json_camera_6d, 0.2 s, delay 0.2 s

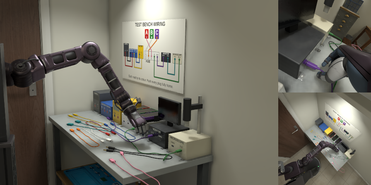R 25 196 1493, 26 91 33, 51 16 -84, 8, tips 13 25 105, 13 54 105, 5 37 62, -8 34 55, -18 32 50. Base. Camera 523, 0 -98 -19
{"arm": {"position": [0.025, 0.196, 1.493], "rotation": [0.820, -0.385, 0.424, 0.513, 0.162, -0.843], "gripper": 0.008, "thumb": [0.013, 0.025, 0.105], "index": [0.013, 0.054, 0.105], "middle": [0.005, 0.037, 0.062], "ring": [-0.008, 0.034, 0.055], "little": [-0.018, 0.032, 0.050]}, "base": [0.000, 0.000, 0.000]}

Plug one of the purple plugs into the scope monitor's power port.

{"arm": {"position": [0.029, 0.206, 1.498], "rotation": [0.817, -0.393, 0.422, 0.514, 0.164, -0.842], "gripper": 0.008, "thumb": [0.012, 0.025, 0.105], "index": [0.012, 0.054, 0.105], "middle": [0.005, 0.037, 0.061], "ring": [-0.008, 0.034, 0.055], "little": [-0.017, 0.033, 0.050]}, "base": [0.000, 0.000, 0.000]}
